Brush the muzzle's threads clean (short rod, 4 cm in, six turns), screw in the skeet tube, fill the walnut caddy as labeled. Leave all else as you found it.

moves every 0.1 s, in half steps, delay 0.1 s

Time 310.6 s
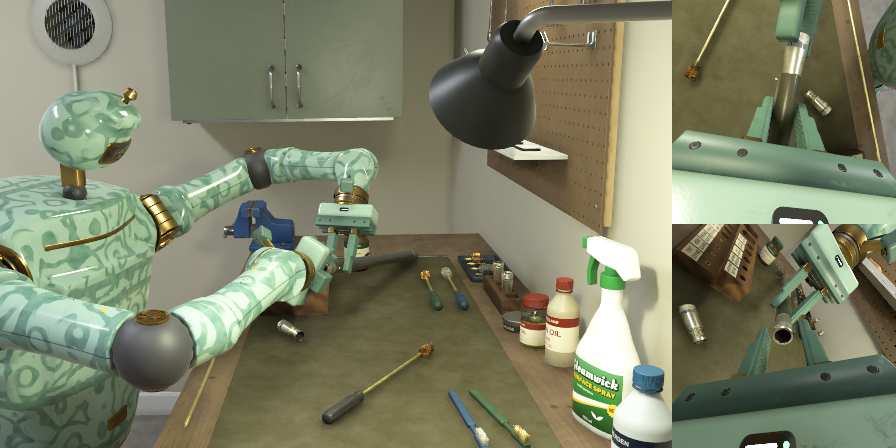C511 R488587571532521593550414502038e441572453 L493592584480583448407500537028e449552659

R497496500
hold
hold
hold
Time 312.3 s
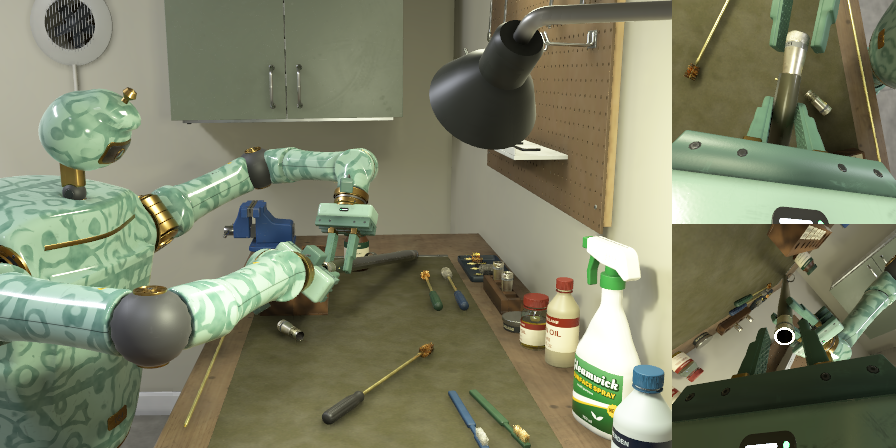C511 R488587571531521593410475536038e441572453 L493592584480583448407500537028e449551659

R497498500462476399500e500498500
R497498500462476399500e500502500
R497498500461476397500e500504500
R497498500464476397500e500502500
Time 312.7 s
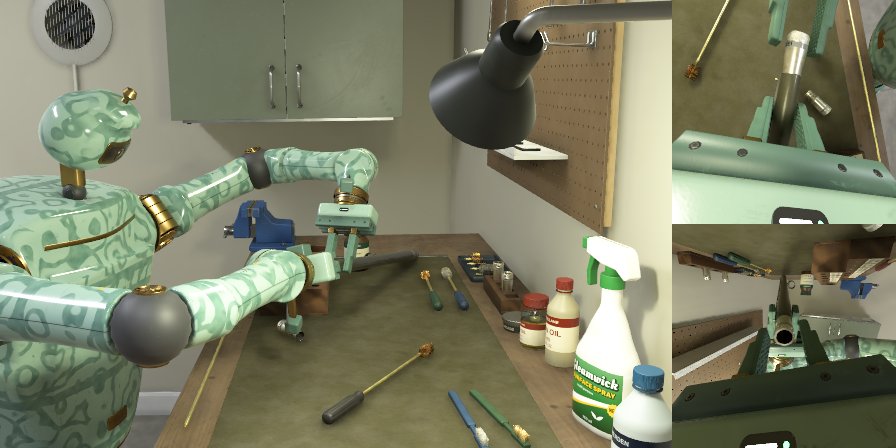C511 R488587571531521593417553516038e441572453 L493592584480583448407500537028e449551659

R497498500462476399500e500498500
R498498501461478397500e500472500
R498498501463476396500e500448507
R497496500462476399500
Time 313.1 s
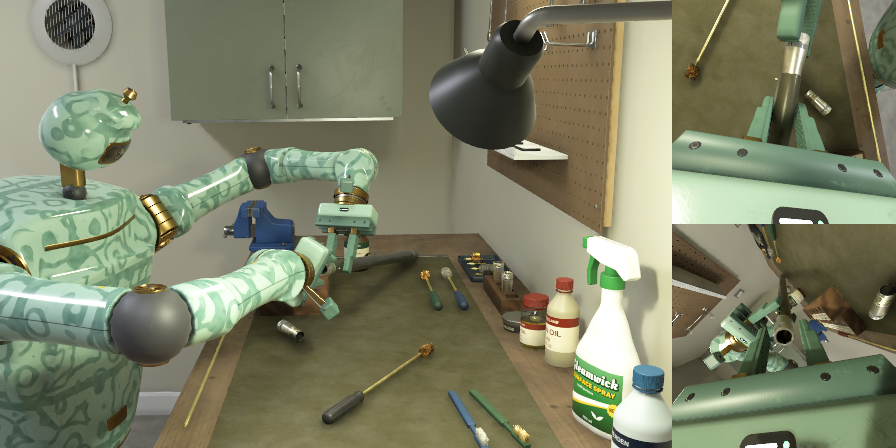C511 R488587571531521593478596486038e441567454 L493592584480583448407500537028e449552659

R497496500461476397500
R497500500462476399500
R497498500462476399500
R497498500462478399500
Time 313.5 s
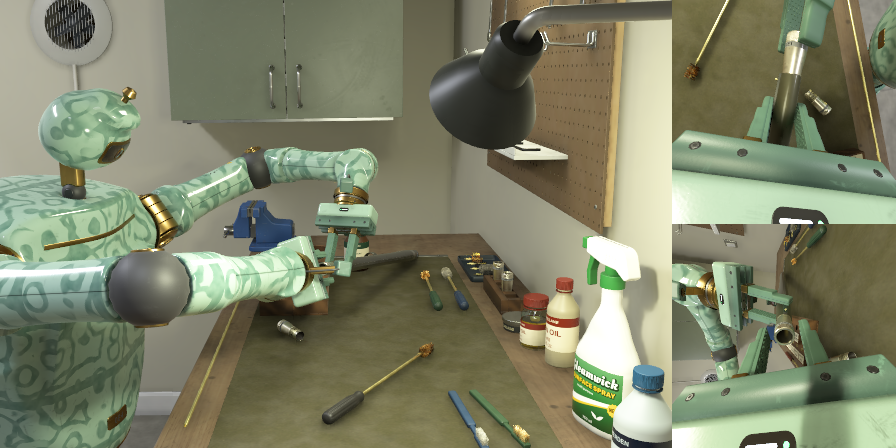C511 R488587571531521593554576465038e440560455 L493592584480583448407500537028e449551659

R497498500463478400500
R499498498465480406500
R499498498479486441500
R497498500493496480500
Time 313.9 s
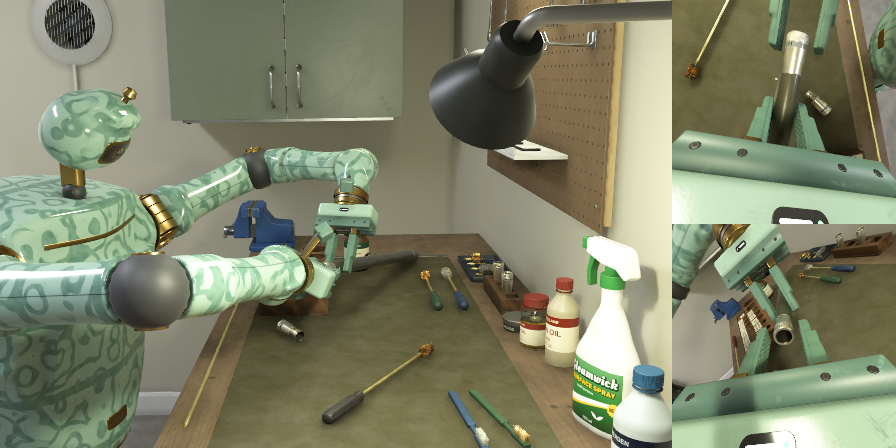C511 R488587571531521593591522464038e440561455 L493592584480583448407500537028e449551659

R498498501499500498500
R497500500498500501463
R497498500500500500500
hold
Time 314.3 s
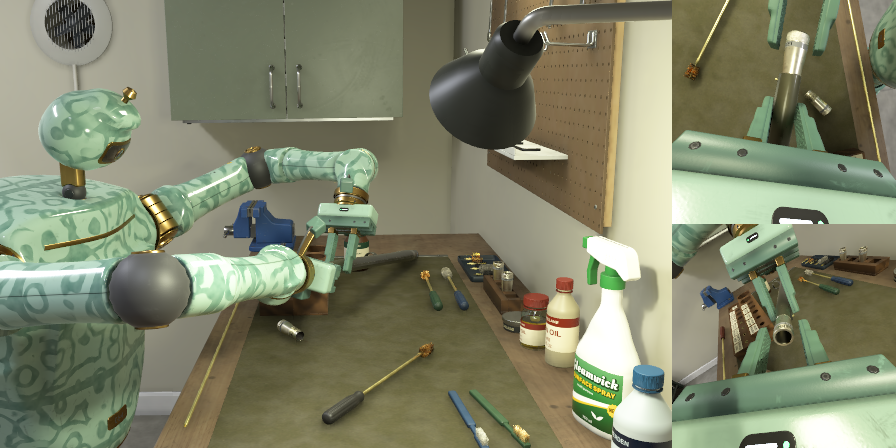C511 R487587571531521593592518465024e440561455 L493592584480583448407500537028e449551659

hold
R500498500503502508500
R498498501517510542500
R497500500530518580500
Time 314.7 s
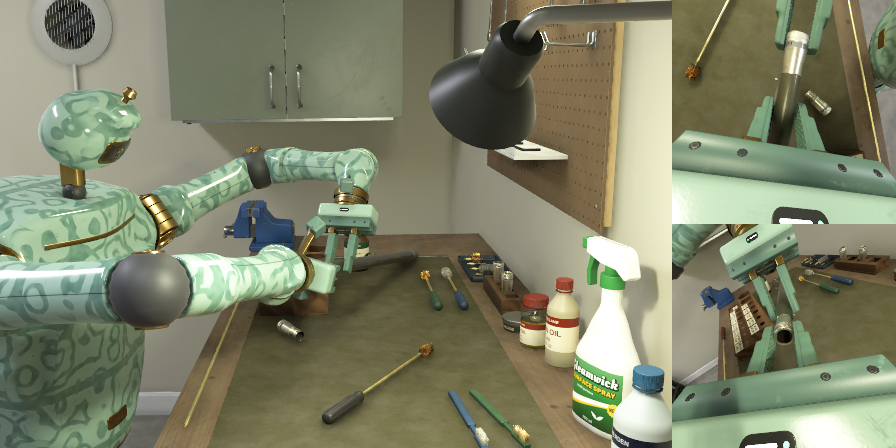C511 R488587571531521593587532463024e440561455 L493592584480583448407500537028e449551659

R499500498537524600500e500514497
R500500500538524601500e503554490
R499500498537522600500e502576489
R499500498538522601500e500566497
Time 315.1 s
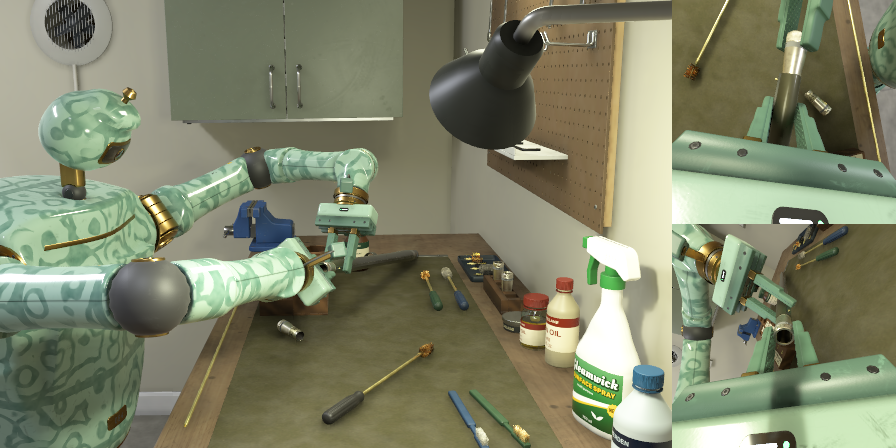C511 R487587571531521593541585467024e441570453 L493592584480583448407500537028e449552659

R497500500539524603500
R497500500538524601500
R499500498537524600500
R499500498537524600500
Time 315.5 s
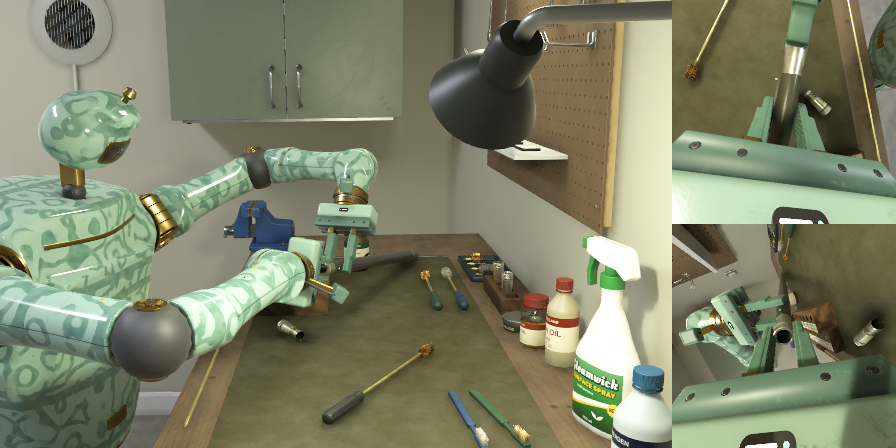C511 R487587571531521593464593491024e440579454 L493592584480583448407500537028e449551659

R499500498537524600500
R499500498538524601500
R499500498538524601500
R499502498538524601500
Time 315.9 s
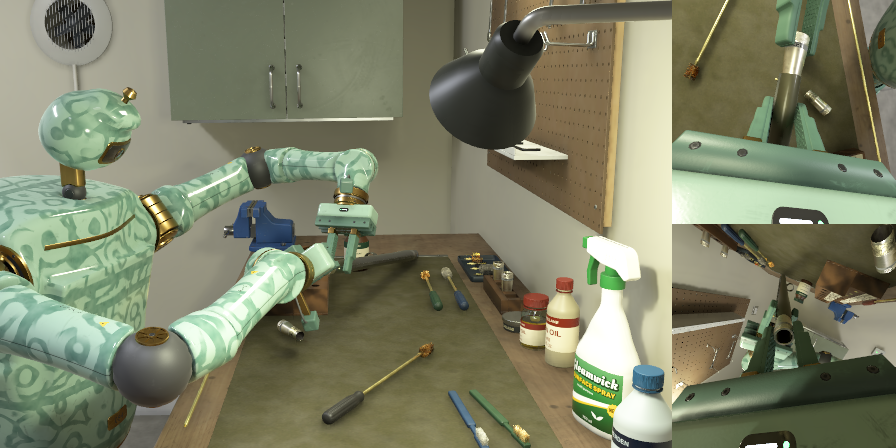C511 R488587571531521593408530524023e440589455 L493593583480583448407500537028e449551659

R499500498538524601500
R499500498538526601500
R499500498536526603500
R499502498536526603500
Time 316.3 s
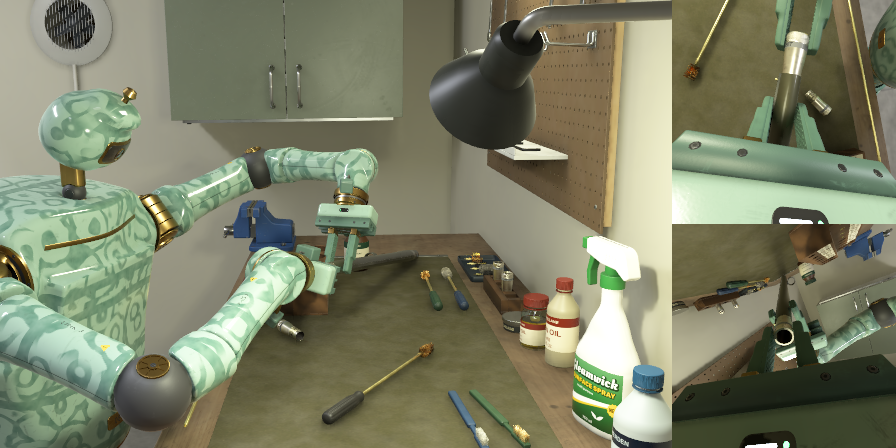C511 R487587571531521593421451537023e438597458 L493593583480583448407500537028e449551659

R499502498538526601500
R499502498538526601500e494534519
R500502500536524603500
R500502500535524601500
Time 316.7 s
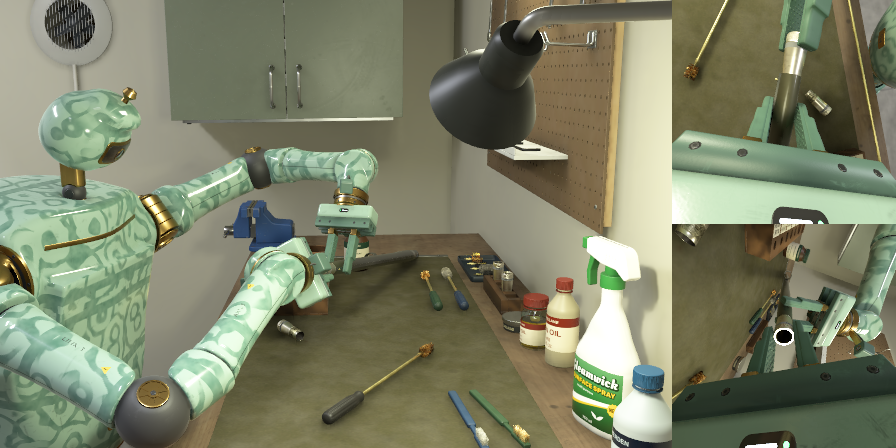C511 R487587571531520593476407528023e437605463 L493593583480583448407500537028e449552659

R497502500536524603500
R497504500533522595514
R497500500500500500500 L498496501
hold
